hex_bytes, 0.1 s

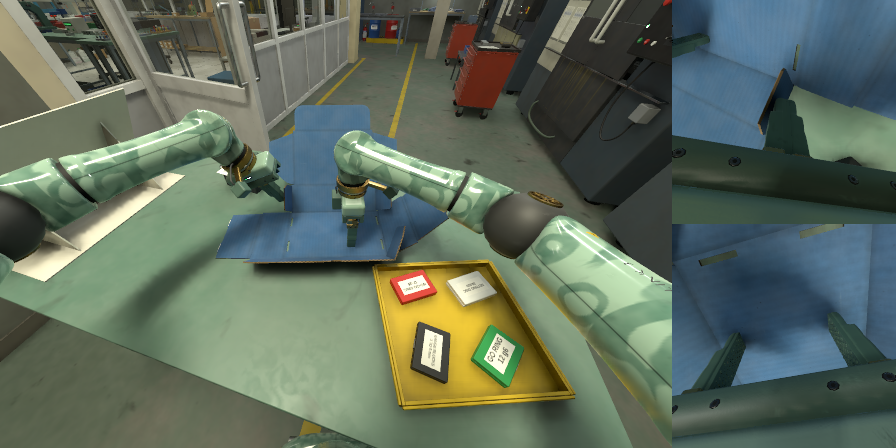R 36 424 397, 0 100 0, 2 0 -100, 90. L -144 365 453, 42 88 23, -91 41 8, 0. Base. Head 0 46. Camera 439, 0 72 69, 100 0 0

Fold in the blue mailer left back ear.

8008008008008008002E87D779185881F7BB826FF0800800800800800
